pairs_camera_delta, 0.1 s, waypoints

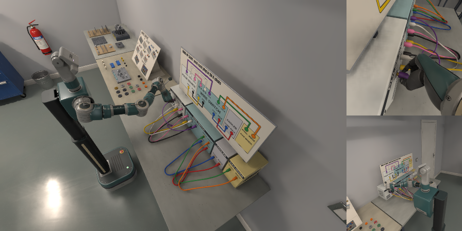R -5 -138 1448, 37 30 88, 35 83 -44, 4, tips 12 34 123, 16 61 126, 7 45 62, -10 43 56, -22 42 51. Base. Camera 1979, 1 -65 -76

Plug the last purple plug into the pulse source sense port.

position x=+5 y=-5 z=+2 rotation rx=-0.2 ry=+1.6 rz=+2.6 grip=-4 thumb thumb_x=+10 thumb_y=+37 thumb_z=-19 index index_x=+9 index_y=-42 index_z=-25 middle middle_x=+0 middle_y=+0 middle_z=+0 ring ring_x=+1 ring_y=-1 ring_z=+0 little little_x=+1 little_y=-1 little_z=+1 | base forward=+0 left=+0 turn_left=+0.0
